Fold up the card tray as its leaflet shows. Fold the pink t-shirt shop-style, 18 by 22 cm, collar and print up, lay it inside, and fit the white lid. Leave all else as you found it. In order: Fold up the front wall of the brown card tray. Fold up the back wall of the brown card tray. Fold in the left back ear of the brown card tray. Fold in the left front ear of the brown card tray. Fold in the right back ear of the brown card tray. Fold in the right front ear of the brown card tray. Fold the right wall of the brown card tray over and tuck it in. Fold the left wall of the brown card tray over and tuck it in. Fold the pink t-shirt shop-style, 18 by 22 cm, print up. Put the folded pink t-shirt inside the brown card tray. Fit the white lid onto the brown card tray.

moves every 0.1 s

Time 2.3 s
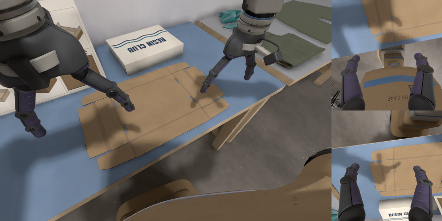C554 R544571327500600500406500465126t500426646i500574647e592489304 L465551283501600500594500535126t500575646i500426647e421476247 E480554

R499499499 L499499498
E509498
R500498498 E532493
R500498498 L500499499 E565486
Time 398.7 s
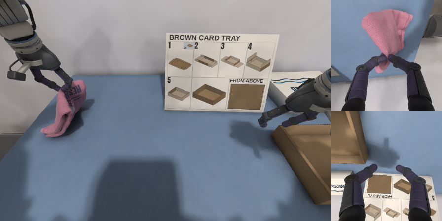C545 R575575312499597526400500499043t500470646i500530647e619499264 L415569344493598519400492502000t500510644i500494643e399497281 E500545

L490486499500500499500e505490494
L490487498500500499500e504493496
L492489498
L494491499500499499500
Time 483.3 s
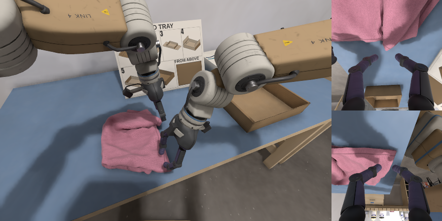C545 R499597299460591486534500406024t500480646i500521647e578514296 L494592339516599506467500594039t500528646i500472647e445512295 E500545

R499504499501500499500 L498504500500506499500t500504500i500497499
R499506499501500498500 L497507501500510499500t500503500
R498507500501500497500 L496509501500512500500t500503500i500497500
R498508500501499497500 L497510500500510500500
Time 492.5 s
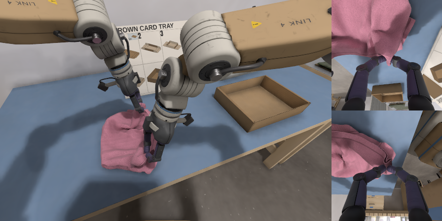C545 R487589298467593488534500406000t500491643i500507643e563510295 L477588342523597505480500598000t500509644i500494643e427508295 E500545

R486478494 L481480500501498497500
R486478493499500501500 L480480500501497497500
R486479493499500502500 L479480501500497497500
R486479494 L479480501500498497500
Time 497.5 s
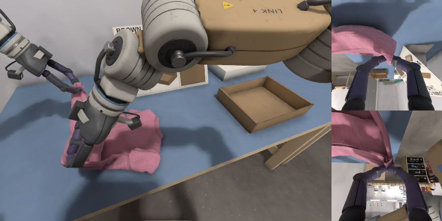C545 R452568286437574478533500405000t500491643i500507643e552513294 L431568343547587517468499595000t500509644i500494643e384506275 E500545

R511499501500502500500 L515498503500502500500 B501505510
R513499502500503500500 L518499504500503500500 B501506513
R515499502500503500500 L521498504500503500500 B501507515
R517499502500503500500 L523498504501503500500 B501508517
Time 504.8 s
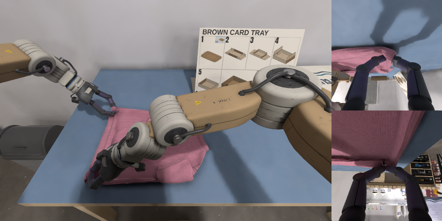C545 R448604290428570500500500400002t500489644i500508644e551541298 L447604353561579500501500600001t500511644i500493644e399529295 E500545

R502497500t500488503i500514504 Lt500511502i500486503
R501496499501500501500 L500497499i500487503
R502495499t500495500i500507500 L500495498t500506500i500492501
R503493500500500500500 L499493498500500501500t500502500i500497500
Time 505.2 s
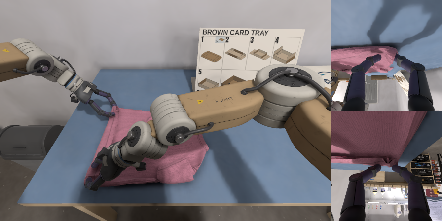C545 R448602290428569501499501400025t500479646i500521647e552541299 L446603353562579500501499600026t500522646i500479647e399529294 E500545

R504488500500500499500 L498489498500500503500t500501500
R505484499 L496484498500500505500
R506481499500500498500 L494480497500499507500
R507479500 L494478497500500507500
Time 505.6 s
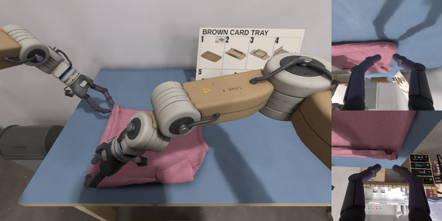C545 R450596291429571501500501400026t500478646i500521646e553536299 L444596353556583501500499600026t500522646i500479646e399523293 E500545

R506480500500500498500 L495480497500500506500
R505485500e502486499 L496484498500500505500e506493502
R503490499 L498490498500500504500e508492501
L500495498
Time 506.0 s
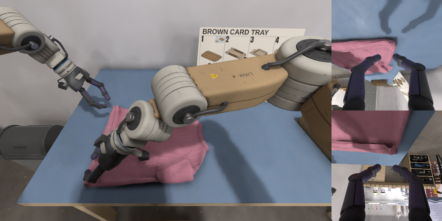C545 R452590291430572501499501400026t500478646i500521646e554530299 L442591353550586501500499600026t500522646i500479646e401518292 E500545

hold
hold
hold
R502498499
R508496501500500498500 L501497498500500501500
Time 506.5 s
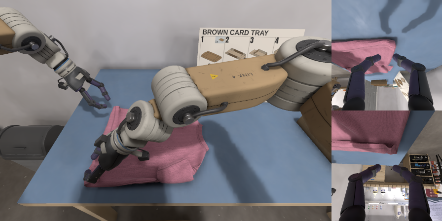C545 R452591291430572501499500400026t500478646i500521646e554530299 L442591352550586501500499600026t500522646i500479646e401517292 E500545

R517494504500500497500 L501496497
R526492508500500495500 L501494497500500502500
R533490510500500493500t500501500i500499500 L501493497500500504500
R537489512500500492500 L501493497500500504500
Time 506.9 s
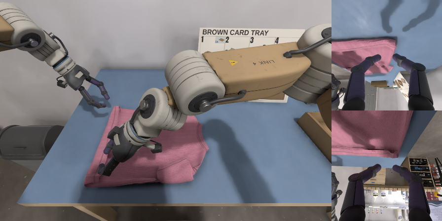C545 R462588294436577501499500400026t500479646i500521646e561525299 L442589352547588500500499600026t500522646i500479646e402515292 E500545

R537489511500500492500 L500493497500500504500
R537489511500500492500 L500493497500500504500
R536489511500499492500t500499500 L501493496500500504500e509499503
R537489512499499492500 L501493496500500504500
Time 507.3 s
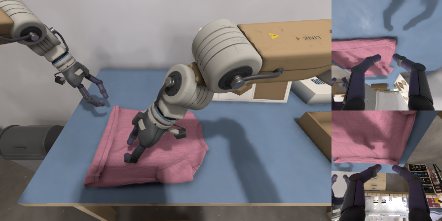C545 R478584300445583501500501400024t500479646i500521646e571518298 L441587351542591501500499600026t500522646i500479646e404512292 E500545

R537489512499500492500 L501493497500500503500
R536489511500500492500 L500492497500500503500
R536489511500500492500t500501500e516483492 L500493496499500504500
R537489511500500492500 L501493496500500504500
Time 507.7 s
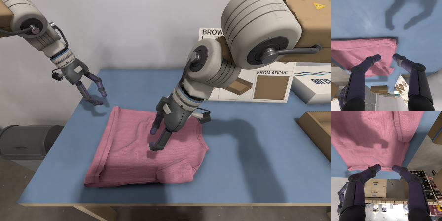C545 R494580305454589500499500400025t500479646i500520646e579512295 L441585350538593500500500600026t500522646i500479646e406510292 E500545

R536489511500500492500 L501493496500500504500
R536489512500500492500 L500493496500500504500
R536490512500500492500t500501500i500499500 L500493497500500503500
R535491514500500493500t500500499 L501493497500500503500
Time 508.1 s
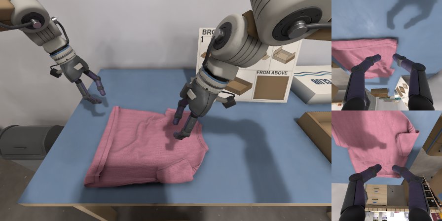C545 R509576311464593500499500400024t500480646i500520646e586506291 L440582350533594500500500600026t500522646i500479646e408507291 E500545

R534493517500500494500t500499500 L501493497500500504500e512500504
R532497520500500495500t500499500 L500493497500500504500e512501504
R530499523500500496500 L500493496500501504500e512500503
R529500524500500497500 L500493496500501504500e512498502
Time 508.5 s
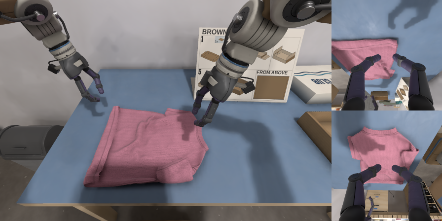C545 R523574320471596500500500400024t500479646i500520646e590504289 L440580349528596500501500600026t500522646i500479646e411506291 E500545

R530500525500500497500 L500493497500500503500t500499500i500501500e511496501
R529500525 L500493496500500503500i500500501
R528500524501500497500 L500494496499500504500i500500501
R523500519 L501495497i500499500
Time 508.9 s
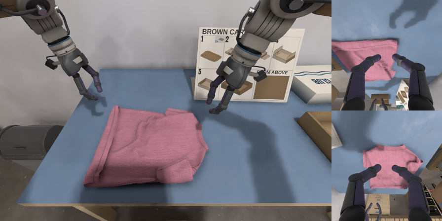C545 R536575331474597499500499400024t500479646i500520646e590504288 L440577348523597500501500600025t500521646i500479647e414503291 E500545

R517500514501500498500 L500496497500500502500t500501500i500500499
R509499506 L500497497
hold
R500499499
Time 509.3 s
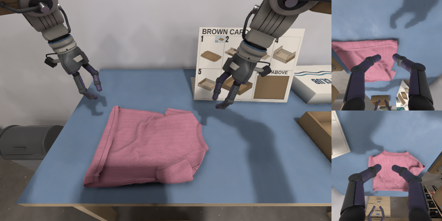C545 R541575335476597500500500400024t500479646i500520646e589503289 L440576348521598500501500600026t500522646i500479646e415503291 E500545

hold
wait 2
L499499498
L499500498
hold
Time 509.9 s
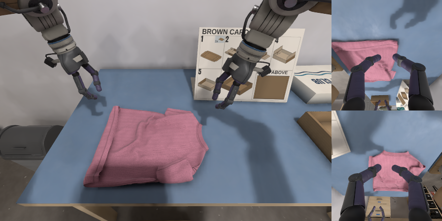C545 R541575335476597500500500400024t500479646i500520646e589503289 L440576348521598499501500600026t500522646i500479646e415503291 E500545

hold
hold
R498500497i500501500 L502500496t500501500i500499500
R495502496t500499500i500502500 L504501494t500504500i500496500
R493504496500500499500 L507503492
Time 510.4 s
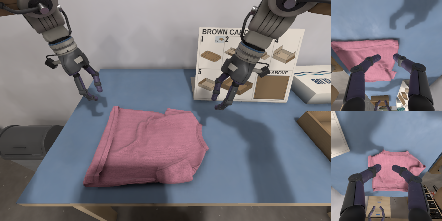C545 R540575335476597500500500400024t500479646i500520646e589504289 L440577347521598499501500600029t500523646i500478646e414503290 E500545

R491506495t500498500i500502500 L509504491500500501500t500505500i500495500
R490506494500500499500 L509505490
R490506495500500499500t500498500i500502500 L510504490t500505500i500494500
R490506495500500499500 L509504490i500496500
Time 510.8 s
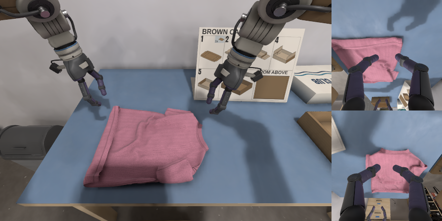C545 R536578333478597500500500400029t500477646i500522646e586505290 L444579344520598499501500600040t500529646i500472646e412503290 E500545

R490506494i500502500 L509505490t500505500i500494500
R490506494500500499500t500499500 L510504490500500501500
R490506495t500498500i500502500 L510504490t500505500i500495500
R491505495500500499500 L509504490
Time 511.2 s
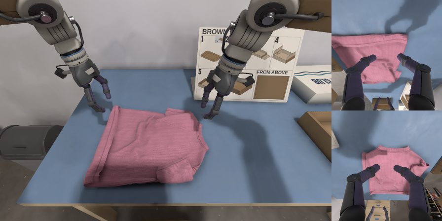C545 R531582331479598499500499400032t500475646i500524646e584506292 L448582340519598499501500600051t500534646i500467646e410504290 E500545

R491506495t500498500i500502500 L509504490t500505500i500495500
R490506494501500499500i500501500 L510504490
R490506494t500499500i500502500 L510505490t500505500i500494500
R491506495500500499500t500499500i500501500 L510505490500500501500
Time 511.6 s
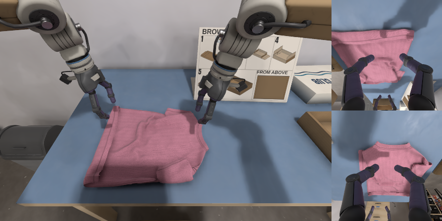C545 R527585329481598500500500400036t500473646i500526646e581508293 L453584336519598499501500600061t500539646i500462646e409505290 E500545

R491506495t500498500i500502500 L509504491t500505500i500494500
R491507495500500499500 L510504491t500504500
R492507495t500498500i500502500 L510505490t500505500i500495500
R493507495500500499500 L509505490t500504500i500496500
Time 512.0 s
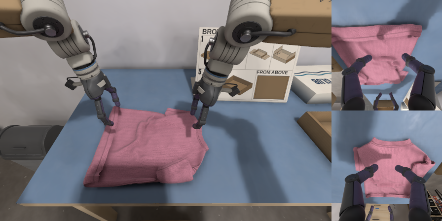C545 R523588328482598500500500400040t500471646i500528647e578510294 L457587333518598500501500600072t500545646i500456646e409506291 E500545

R493508495500500499500t500498500i500502500e491502502 L509505491t500505500i500495500
R494509496 L509506491500499501500i500496500
R496509496501500499500t500498500i500502500 L510507491t500505500i500495500
R496510496 L510509490500500501500i500496500
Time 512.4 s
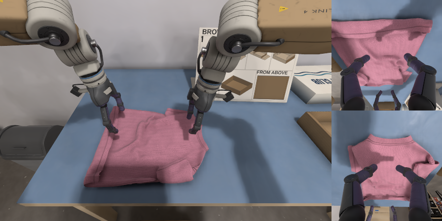C545 R520593327484599500500500400043t500469646i500530647e575511295 L461590329517599500500500600083t500550646i500451646e410507292 E500545

R496510496500500499500t500498500i500503500 L509511490t500504500i500495500
R497511496i500502500 L508511490500500501500t500504500i500496500
R497511496500500499500t500498500i500502500 L508511490t500504500i500496500
R498511497 L509511491500500501500t500504500i500496500
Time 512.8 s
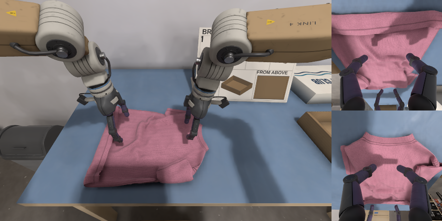C545 R519598325485599500500500400048t500467646i500532647e573514296 L464595326515599500500500600093t500556646i500446647e412510293 E500545

R498511497500500499500 L509511491500500501500t500504500i500496500
R499511497 L507512492t500504500i500496500
R499510498 L505514492i500497500
R500509499 L502514495500500501500
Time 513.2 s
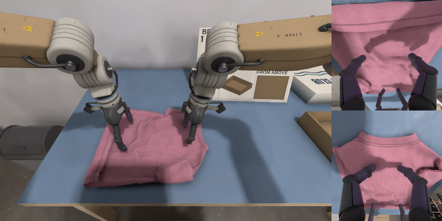C545 R518603325486599499500499400049t500467646i500533647e572517298 L467601323514599500500500600102t500560646i500441647e413513295 E500545

R500506499 L499512497
R500502499 L499507498
hold
hold
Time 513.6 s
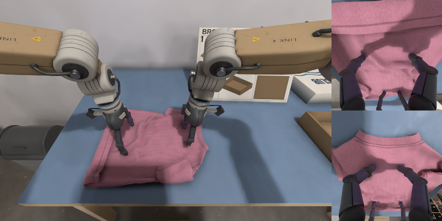C545 R518605325486599500500499400049t500467646i500533647e572518298 L467605322513599500500500600103t500560646i500441647e414515296 E500545

L500498499
hold
hold
L500498500
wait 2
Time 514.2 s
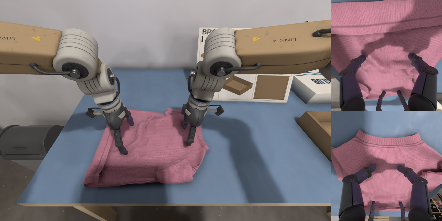C545 R518605325486599500500500400049t500467646i500533647e572518298 L467605322513599500500500600103t500560646i500441647e414515296 E500545

hold
R501501498
R501503498
R500504499
R500503499
